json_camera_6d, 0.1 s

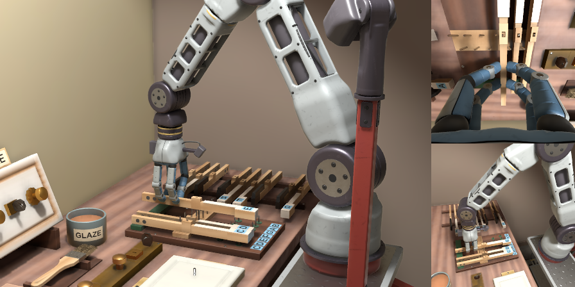R -108 129 1757, 0 96 27, -36 25 -90, 5, tips 18 -10 147, 18 12 146, -18 11 146, -18 -10 146. Camera 708, 1 -96 -28
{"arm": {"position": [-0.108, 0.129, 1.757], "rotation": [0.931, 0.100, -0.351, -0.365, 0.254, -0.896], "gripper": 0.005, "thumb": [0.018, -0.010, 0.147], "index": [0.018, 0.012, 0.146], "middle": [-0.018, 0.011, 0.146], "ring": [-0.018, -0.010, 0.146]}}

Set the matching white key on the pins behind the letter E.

{"arm": {"position": [-0.109, 0.130, 1.758], "rotation": [0.934, 0.091, -0.345, -0.357, 0.260, -0.897], "gripper": 0.000, "thumb": [0.018, 0.009, 0.137], "index": [0.018, -0.014, 0.133], "middle": [-0.018, -0.014, 0.133], "ring": [-0.018, 0.013, 0.134]}}
